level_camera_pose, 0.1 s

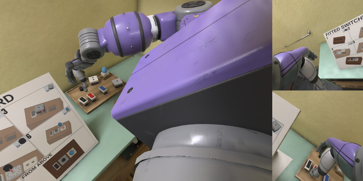R -234 365 416, -6 100 -5, -81 -2 58, 62, tips 15 8 124, 23 85 125, 6 85 125, -10 40 66. L -366 236 -170, 0 100 0, 95 0 -30, 96, tips 15 12 123, 21 -106 124, 4 -106 125, -13 -107 122. Base. Head -73 44. Camera 502, 0 69 72, 100 0 0
R441591354494600495419498558062t500500500i500500500m500500500r500500500 L409559207500600500595500470096t500500500i500500500m500500500r500500500 B500500500 E500500

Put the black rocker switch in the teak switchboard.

R439600356491599492419497559062 E501500
